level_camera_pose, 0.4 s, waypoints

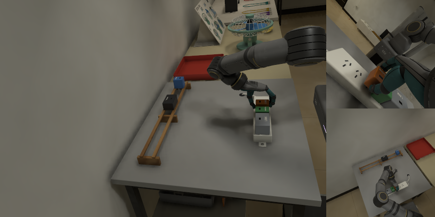R 268 545 829, 22 97 -6, 94 -22 -27, 42, tips 13 11 104, 17 65 105, 3 65 105. Base. Camera 1399, -9 51 85, 98 18 0
R567636457522597494594478473042t500500500i500500500m500500500 B500500500

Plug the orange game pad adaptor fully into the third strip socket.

R567639457522597494593477473026t503534490i499480495m501487497
